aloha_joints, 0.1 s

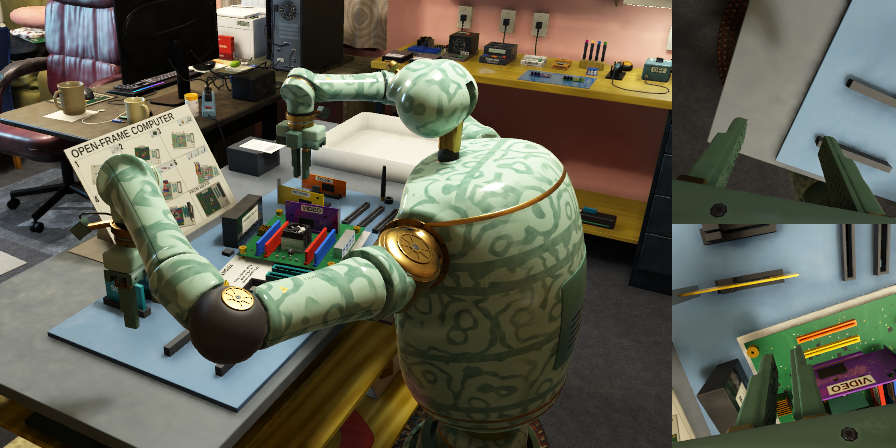R joints 125 42 -103 86 -112 113 -88, 565 -257 969, -1 0 -100, -100 -6 1, 13. L joints 134 76 -99 106 -128 135 -10, 442 421 1003, 0 0 -100, 17 -99 0, 63. Torso joints 197. Base. Camera -240 1085 1595, 42 -80 -44, -88 -47 2
[2.331, 1.327, -1.734, 1.846, -2.238, 2.355, -0.172, 0.58, 2.184, 0.736, -1.804, 1.507, -1.949, 1.968, -1.535, 0.12, 0.197, 0.000, 0.000, 0.000]

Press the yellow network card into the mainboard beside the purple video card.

[2.330, 1.326, -1.735, 1.846, -2.238, 2.355, -0.173, 0.58, 2.159, 0.731, -1.790, 1.431, -1.984, 1.991, -1.226, 0.12, 0.197, 0.000, 0.000, 0.000]
